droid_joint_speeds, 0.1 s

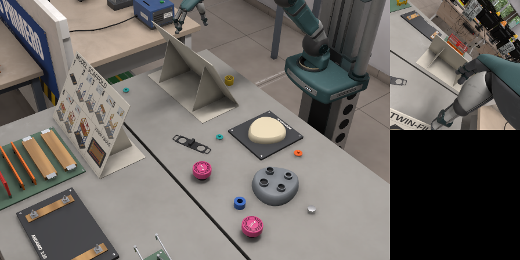R joints 1 30 35 78 -1, 684 5 405, 0 -1 -100, 100 -1 0, 92, tips 15 -12 123, 19 105 124, 4 85 123. Torso joints 474. Base. Camera 1419 1375 1269, -36 -66 -66, -88 48 0

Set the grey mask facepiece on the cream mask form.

[0.00, 0.00, 0.00, 0.00, 0.00, 0.26, 0.000, 0.000, 0.000, 0.000, 0.000, 0.000, 0.008, -0.023, -0.085, 0.000, 0.000, 0.000, 0.00]
